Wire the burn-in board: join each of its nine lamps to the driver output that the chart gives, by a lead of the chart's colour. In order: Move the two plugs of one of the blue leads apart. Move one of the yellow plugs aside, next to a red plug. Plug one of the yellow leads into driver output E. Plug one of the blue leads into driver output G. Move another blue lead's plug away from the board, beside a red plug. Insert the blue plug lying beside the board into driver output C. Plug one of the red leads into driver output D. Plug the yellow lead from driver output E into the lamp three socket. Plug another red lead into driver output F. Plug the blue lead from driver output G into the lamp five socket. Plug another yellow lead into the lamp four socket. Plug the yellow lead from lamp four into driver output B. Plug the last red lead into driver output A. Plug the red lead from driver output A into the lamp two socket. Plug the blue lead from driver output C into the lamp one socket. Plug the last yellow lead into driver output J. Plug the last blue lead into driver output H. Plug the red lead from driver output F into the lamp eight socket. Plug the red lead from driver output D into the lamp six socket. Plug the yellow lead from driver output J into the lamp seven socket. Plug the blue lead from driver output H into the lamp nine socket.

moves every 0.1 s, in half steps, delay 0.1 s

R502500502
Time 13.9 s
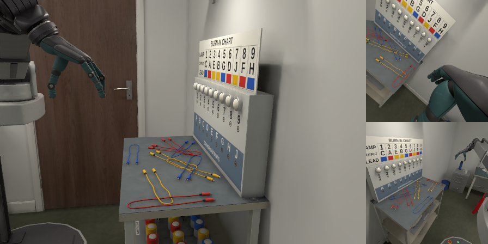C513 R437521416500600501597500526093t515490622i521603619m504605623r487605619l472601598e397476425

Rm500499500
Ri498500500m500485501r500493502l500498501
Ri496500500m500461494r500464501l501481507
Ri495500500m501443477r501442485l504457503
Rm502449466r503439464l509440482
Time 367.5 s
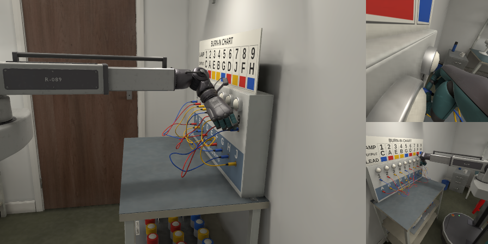C513 R546560477546589507517499401000t514538605i520558604m507532570r492529564l483531556e492517492

Rt500496500i500503501l501500500
Rt501493501i499508502m500501505r500500503l501500504
Rt502493501i498510502m500502509r499501507l500500505
R500500498i498506500m500502509r499500505l500501510
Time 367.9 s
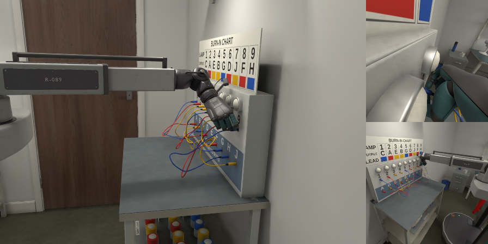C513 R546560477546589507517499401002t515532605i519563605m507533572r492529565l483531558e492517492

Rt502499499i499501500m499503509r499502509l500500505
R494494496t501498499i499501500m499502508l500501508
R482480495t500495499i499504500m500501506r500502506
R460476491502498498500t500492502i499508500m500501504r500501503l500501506
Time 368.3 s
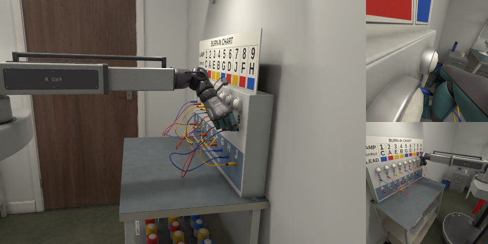C513 R545559477546589507517499401009t517528604i518568605m506536584r491531575l482531566e491517492

R438484486504498496500t499491502i499509500l500501502
R419500481504498496500l500501502
R407516477504498494500t500497500m500500501
R401528477504496494500
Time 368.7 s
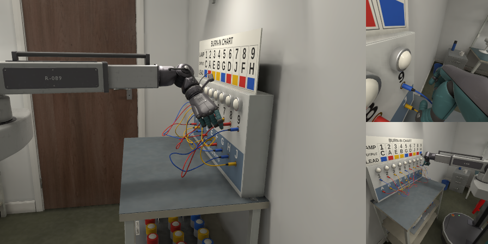C513 R531557474548587510519501402023t516519606i516577605m506536586r492532578l482532570e477514488

R397532477504496496500
R400522487502498500500
R402504503498498506500
R415484521494500510500
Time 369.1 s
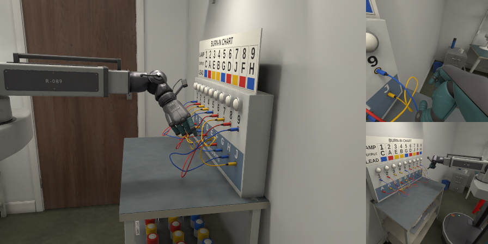C513 R509562471551585513521503402024t516518606i516578605m506536587r492532578l482532570e454519482

R437466532494502512500
R459460535496502512500
R475464531496502510500
R487474522
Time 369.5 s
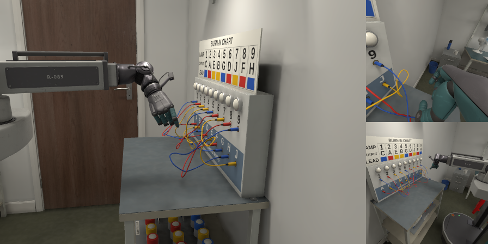C513 R495555477545589510520501402024t516518606i516578605m506536587r492532578l482532570e442513487

R496488512
R502496502
hold
hold
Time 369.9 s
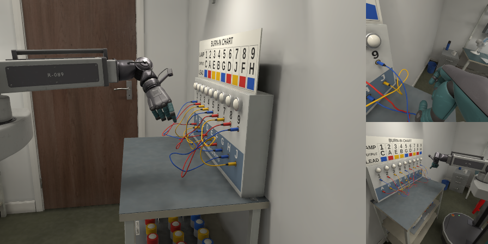C513 R494553479543590509520500402024t516518606i516578605m506536587r492532578l482532570e442510490

hold
hold
hold
hold
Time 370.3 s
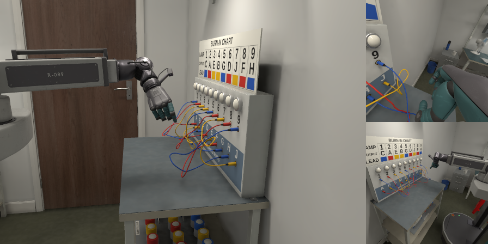C513 R494553479543590509520500402024t516518606i516578605m506536587r492532578l482532570e442510490

hold
hold
hold
hold
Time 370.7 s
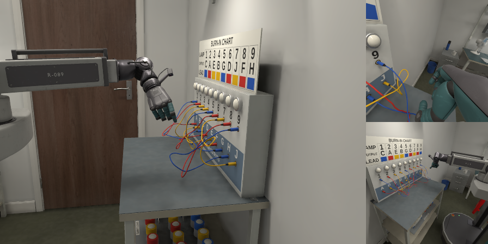C513 R494553479543590509520500402024t516518606i516578605m506536587r492532578l482532570e442510490

done
